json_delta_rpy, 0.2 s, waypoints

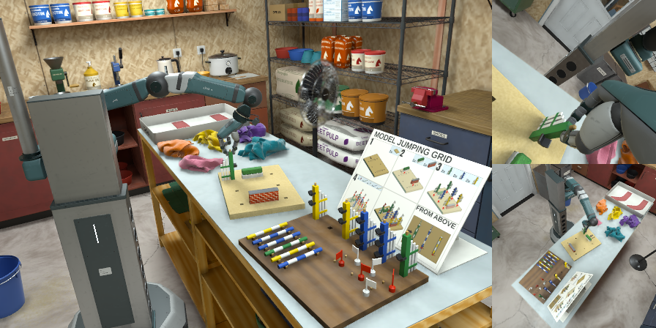R -90 -551 139, 14 -6 -99, 6 100 -5, 2, tips 14 34 124, 17 57 125, 6 45 63. Base. Camera -1576 -331 684, 91 -17 -37, -21 -97 -7

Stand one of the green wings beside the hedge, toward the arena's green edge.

{"arm": {"position": {"x": -0.1, "y": -0.1, "z": -0.2}, "rotation": {"roll": 0.2, "pitch": 0.1, "yaw": 0.2}, "grip": 0.00, "thumb": {"thumb_x": 1.0, "thumb_y": 8.0, "thumb_z": -2.0}, "index": {"index_x": 1.0, "index_y": -8.0, "index_z": -2.0}, "middle": {"middle_x": -0.1, "middle_y": -0.5, "middle_z": 0.8}}}
